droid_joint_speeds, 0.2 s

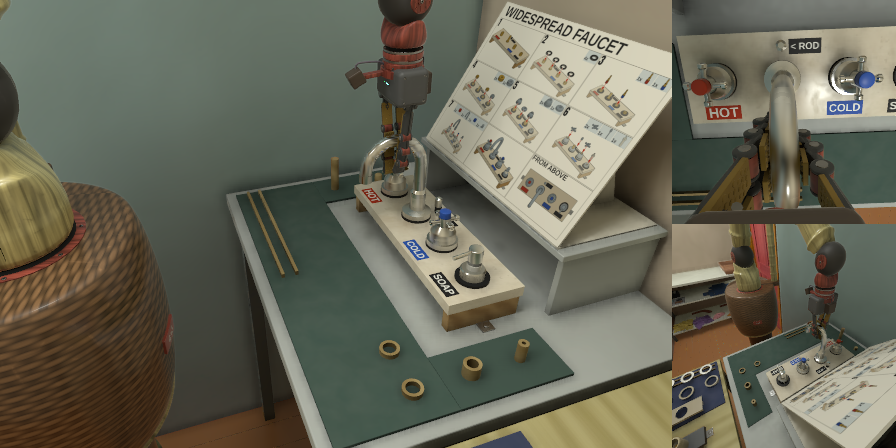R joints -23 20 32 84 -1 44 9, 588 231 170, 2 0 -100, 24 -97 0, 15. Torso joints 253. Camera 398 -597 599, 8 83 -55, 100 -10 -1

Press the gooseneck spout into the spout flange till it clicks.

[-0.01, -0.05, -0.02, 0.02, 0.00, 0.04, 0.01, 0.76, 0.001]
